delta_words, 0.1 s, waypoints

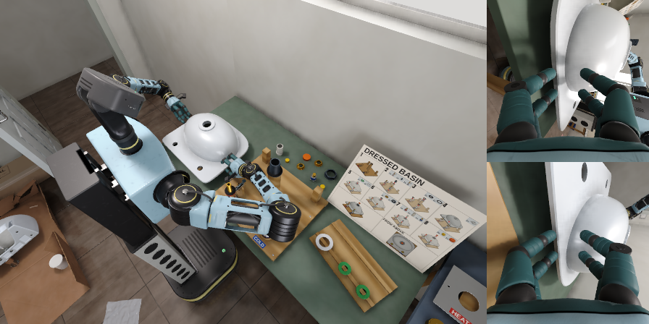R -139 933 661, -58 53 62, -36 -85 39, 33, tips 19 -24 131, 19 25 131, -19 25 131, -19 -25 131. L -391 933 993, 61 46 -65, 31 -89 -33, 34, tips 19 25 131, 19 -25 131, -19 -24 131, -19 25 131. Base. Camera 1013, -6 81 58, 100 7 0

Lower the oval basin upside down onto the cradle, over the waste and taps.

R left 2 down 22 away 3 open 1t500499500i500500500m500500499r500500500 L right 11 down 24 tipaway 0 open 1t500500500i500500500m500500500r500500500 B500501500
